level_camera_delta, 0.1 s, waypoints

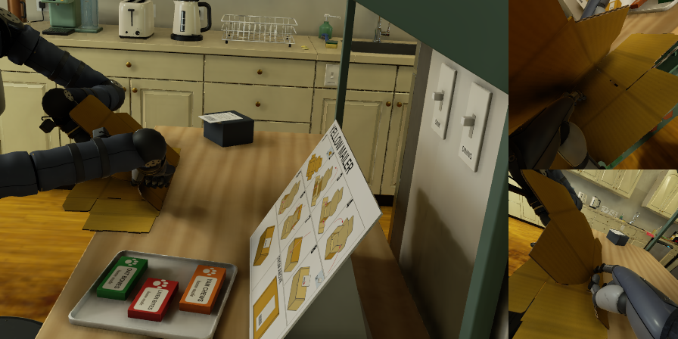R -225 530 1212, -25 94 22, 20 -18 96, 0, tips 33 78 94, 29 115 119, 6 40 64, -10 38 59, -22 37 54. L -345 570 1346, 1 100 0, -99 1 13, 96, tips 15 36 106, 21 -131 107, 7 -136 105, -13 -131 104, -31 -124 85. Base. Camera 1425, 2 35 94, 100 -5 0

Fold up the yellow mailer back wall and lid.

R515494497498499499500t500500500i502489504m500500500r500499501l500500500 L497511504501500508500t501500500i501500501m494526511r500501500l500500500 B500500499
